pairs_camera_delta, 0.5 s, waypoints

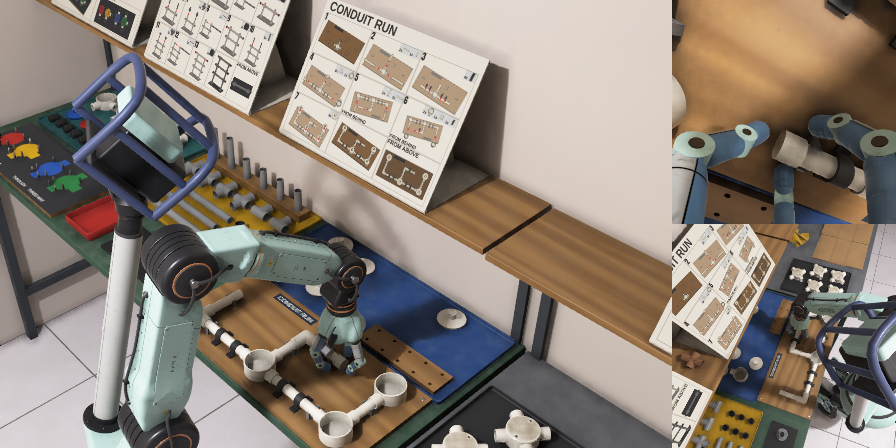R 13 285 1769, 1 81 58, -66 -43 61, 42, tips 0 -23 146, 28 16 147, -28 16 147. Base. Camera 1294, 0 -81 -58

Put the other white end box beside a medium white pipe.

position x=-9 y=-54 z=+13 rotation rx=+1.3 ry=+0.1 rz=-1.6 grip=+32 thumb thumb_x=+0 thumb_y=-22 thumb_z=+0 index index_x=+11 index_y=+7 index_z=+0 middle middle_x=-11 middle_y=+6 middle_z=+0 | base forward=+0 left=+0 turn_left=+0.0
